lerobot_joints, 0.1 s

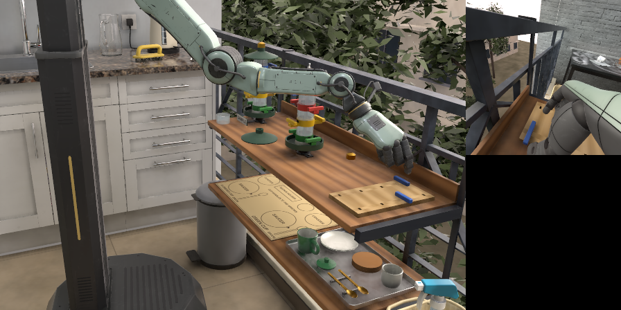R joints 28 39 52 -18 -50 64, 772 -385 76, 41 10 -91, 22 -98 -1, 43, tips 20 13 149, 19 99 150, 8 52 90, -14 48 80. Torso joints 669. Base. Camera 78 -1511 570, 19 91 -36, 98 -20 1
{"j1.pos": 27.8, "j2.pos": 38.7, "j3.pos": 52.0, "j4.pos": -17.7, "j5.pos": -50.3, "j6.pos": 64.3, "grip.pos": 38, "thumb_x.pos": 19.7, "thumb_y.pos": 13.2, "thumb_z.pos": 148.8, "index_x.pos": 19.3, "index_y.pos": 98.9, "index_z.pos": 150.0, "middle_x.pos": 8.3, "middle_y.pos": 52.2, "middle_z.pos": 89.5, "ring_x.pos": -13.6, "ring_y.pos": 48.2, "ring_z.pos": 79.7, "t1.pos": 668.9, "forward.pos": 0.0, "left.pos": 0.0, "turn_left.pos": 0.0}

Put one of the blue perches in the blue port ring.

{"j1.pos": 27.7, "j2.pos": 39.9, "j3.pos": 48.9, "j4.pos": -18.6, "j5.pos": -48.4, "j6.pos": 65.5, "grip.pos": 38, "thumb_x.pos": 19.8, "thumb_y.pos": 13.8, "thumb_z.pos": 148.8, "index_x.pos": 20.0, "index_y.pos": 98.9, "index_z.pos": 150.0, "middle_x.pos": 8.3, "middle_y.pos": 52.2, "middle_z.pos": 89.6, "ring_x.pos": -13.6, "ring_y.pos": 48.2, "ring_z.pos": 79.8, "t1.pos": 668.9, "forward.pos": 0.0, "left.pos": 0.0, "turn_left.pos": 0.0}
